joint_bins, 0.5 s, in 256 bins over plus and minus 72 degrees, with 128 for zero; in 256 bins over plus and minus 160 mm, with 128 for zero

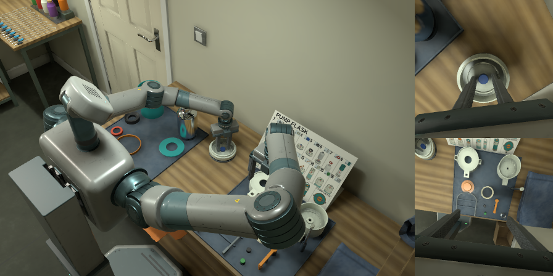R joints -12 124 15 123 119 -72 37, 437 -417 388, 0 0 -100, 0 -100 0, 128. L joints 74 6 -93 57 79 -77 114, 707 5 35, -1 0 -100, 87 -48 -1, 42. Torso joints 784. Base. Camera -221 -744 1393, 50 46 -73, 69 -72 1

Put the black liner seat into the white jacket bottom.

128 128 128 128 128 128 128 255 134 131 130 137 131 122 132 84 129 128 128 128
